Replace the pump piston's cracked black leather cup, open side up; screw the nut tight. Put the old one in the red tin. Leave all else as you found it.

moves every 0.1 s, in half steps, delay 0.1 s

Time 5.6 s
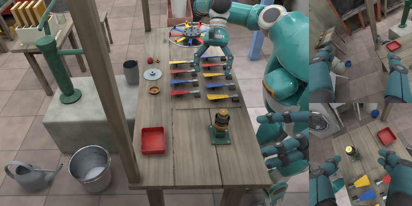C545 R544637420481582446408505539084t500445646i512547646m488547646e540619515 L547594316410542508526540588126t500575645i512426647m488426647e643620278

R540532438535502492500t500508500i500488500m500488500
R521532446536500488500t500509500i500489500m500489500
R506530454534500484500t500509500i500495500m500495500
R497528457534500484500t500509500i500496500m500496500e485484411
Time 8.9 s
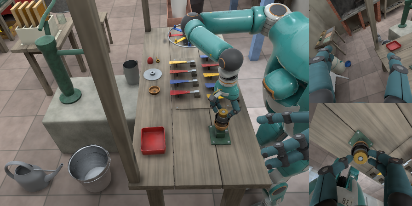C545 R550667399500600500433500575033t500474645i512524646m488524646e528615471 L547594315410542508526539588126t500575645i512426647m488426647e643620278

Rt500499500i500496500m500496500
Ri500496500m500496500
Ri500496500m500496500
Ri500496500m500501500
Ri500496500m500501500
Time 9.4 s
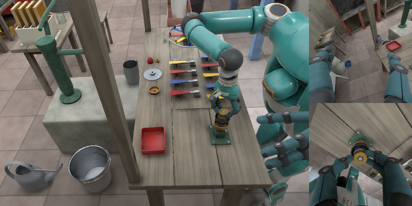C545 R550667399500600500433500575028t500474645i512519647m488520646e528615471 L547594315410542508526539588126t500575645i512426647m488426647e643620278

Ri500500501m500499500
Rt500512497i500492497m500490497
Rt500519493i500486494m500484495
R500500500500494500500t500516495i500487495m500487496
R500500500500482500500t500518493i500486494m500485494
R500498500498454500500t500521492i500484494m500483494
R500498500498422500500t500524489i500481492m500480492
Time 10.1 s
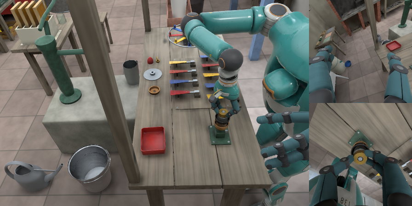C545 R550667399500600500426500567024t500477645i512517646m488518646e528616471 L547594315410542508526539588126t500575645i512426647m488426647e643620278

R500498500498402500500
R500498500498396500500t500525489i500481492m500479492
R500498502498394500500e500498500
R500498502498394500500t500528487i500479491m500477490
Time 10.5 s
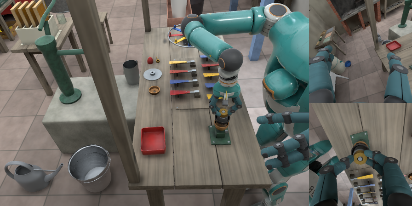C545 R550667399500600500400500502023t500477644i512516646m488518646e528617471 L547594315410542508526539588126t500575645i512426647m488426647e643620278

R500498502498394500500t500531485i500477490m500475489
R498498502498394500500
R498498502498394500500
R496498501498394500500
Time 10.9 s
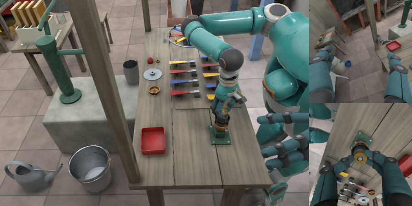C545 R551667399500600500429500430022t500477644i512516646m488518646e528618471 L547594315410542508526539588126t500575645i512426647m488426647e643620278

R496498501498394500500e502498502
R496498501498394500500
R494498501498394502500
R494498499498394502500
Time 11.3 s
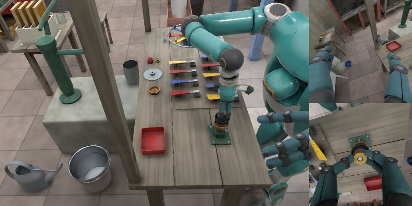C545 R551667399500600500500500400022t500477644i512516646m488518646e529619471 L547593316410542508526540588126t500575645i512426647m488426647e643620278

R494498499498396500500
R494498499498396500500
R494498497498394500500
R494498497498394500500e498496500
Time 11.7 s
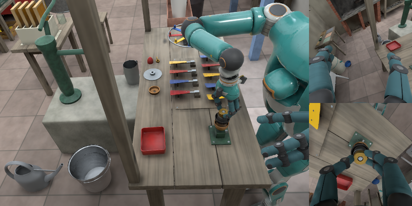C545 R551667400500600500571500429022t500478644i512516646m488518646e529620471 L547594316410542508526539588126t500575645i512426647m488426647e643620278

R494498497498394500500
R497498496496394501500
R497498496496394501500
R497498496498394500500
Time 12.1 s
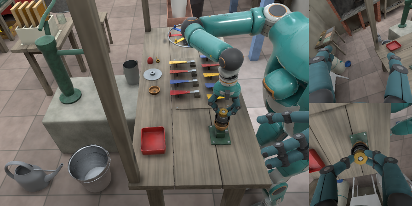C545 R551667400500600500600500501022t500478644i512517646m488518646e528620471 L547593316410542508526540588126t500575645i512426647m488426647e643620278

R497498496498396500500
R499498496498394500500t500529486i500476489m500473488
R499498496498394500500e500496498
R499498496496394500500
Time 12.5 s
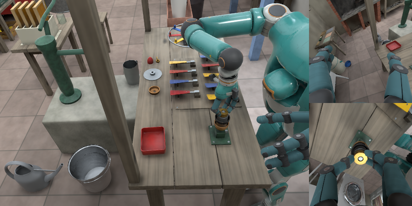C545 R550667400500600501569499572022t500478644i512517646m488518646e528621470 L547594316410542508526540588126t500575645i512426647m488426647e643620278

R500498496496394500500
R500498496498394500500
R500498498498418500500
R500500498498460500500
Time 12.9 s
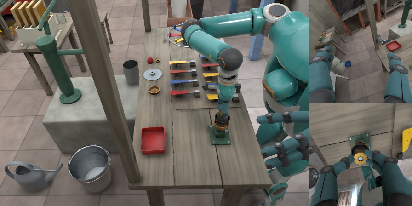C545 R550667400500600501500499600022t500478644i512516646m488518646e528622470 L547594316410542508526539588126t500575645i512426647m488426647e643620278

hold
hold
hold
Rt500516494i500487495m500486495
R500498498500504500500t500499500i500499500m500499500
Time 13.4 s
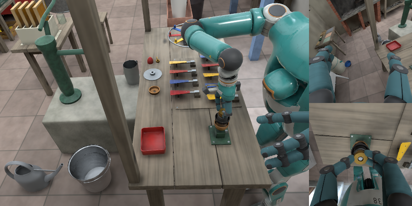C545 R550667400500600500490500600023t500478644i512517646m488519646e528622470 L547594316410542508526539588126t500575645i512426647m488426647e643620278

R500498498500506500500t500498500i500501500m500501500
R500500498498506500500t500497500i500502500m500502500
R502500500498506500500t500497500i500503500m500502500
R502500500500512500500t500498500
